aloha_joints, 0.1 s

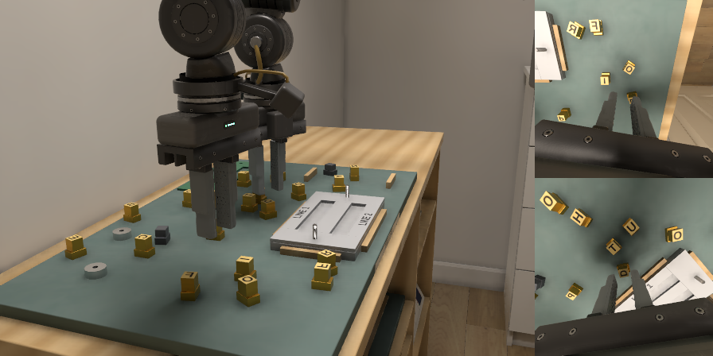R joints 100 11 -113 100 -68 6 42, 499 -97 69, 0 -1 -100, -70 -72 0, 23. L joints 109 17 -121 105 -61 11 -26, 505 145 100, 0 0 -100, 37 93 0, 23. Torso joints 740. Base. Camera 337 671 307, 20 -94 -28, -98 -20 -3
[1.895, 0.293, -2.107, 1.832, -1.070, 0.194, -0.450, 0.21, 1.752, 0.199, -1.980, 1.753, -1.180, 0.106, 0.737, 0.21, 0.740, 0.000, 0.000, 0.000]

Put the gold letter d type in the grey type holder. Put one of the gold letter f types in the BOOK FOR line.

[1.826, 0.302, -2.100, 1.723, -1.089, 0.177, -0.231, 0.21, 1.752, 0.200, -1.980, 1.753, -1.180, 0.105, 0.737, 0.21, 0.740, 0.000, 0.000, 0.000]
